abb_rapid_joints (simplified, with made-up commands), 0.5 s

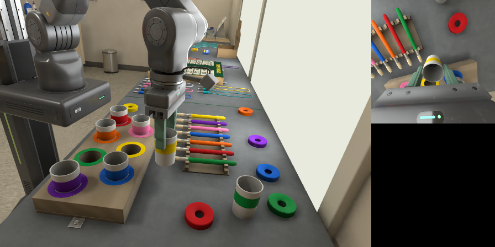R joints 17 46 85 0 49 -17, 534 -213 114, 0 0 -100, 0 -100 0, 51. Torso joints 458. Camera 693 -635 382, -23 86 -46, 95 30 7
MoveAbsJ [17.1,46.0,85.0,0.1,48.7,-17.3], v10, fine, tool0;
g_MoveTo 50.9;
Set_torso [457.6];

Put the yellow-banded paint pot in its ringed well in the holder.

MoveAbsJ [18.2,37.1,102.1,0.1,40.9,-18.4], v300, fine, tool0;
g_MoveTo 47.0;
